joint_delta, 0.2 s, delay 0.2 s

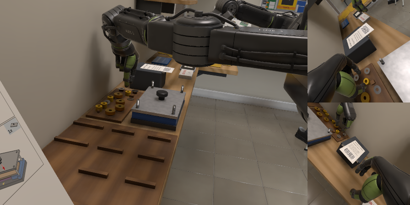R joints 116 96 -106 127 83 -65 18, 383 -366 112, 0 0 -100, 97 26 0, 43, tips 15 18 125, 24 75 126, 6 76 125, -10 40 66, -22 39 60. L joints 87 -8 -85 37 112 -66 -52, 560 -141 56, 0 0 -100, 0 100 0, 14, tips 15 -26 124, 15 -67 125, 6 -43 74, -10 -41 66, -22 -39 60. Torso joints 330. Base. Camera 330 717 327, 15 -92 -35, -98 -20 10

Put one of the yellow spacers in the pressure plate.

R499500500502498501502500t500500500i500501500m500500500l500500500 L499506499510498503504501t500500500i500500500m500500501r500500500l500500500 B500500500
